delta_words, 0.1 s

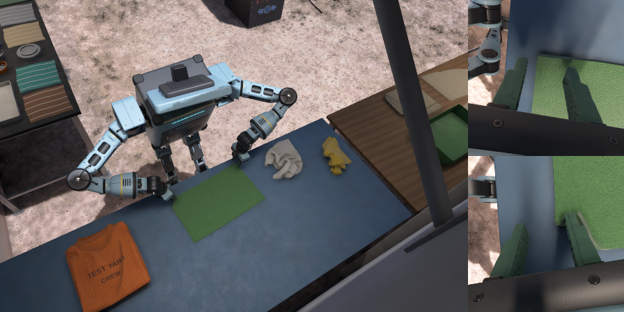R -239 1485 745, 27 93 26, 67 1 -75, 40. L 102 1484 959, -16 99 -1, 52 8 -85, 40. Base. Camera 2323, 5 83 56, 100 -6 0

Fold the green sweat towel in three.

R left 1 up 1 away 4 tipaway 1 tipleft 1 L left 1 up 1 away 4 tipaway 1 B500500500
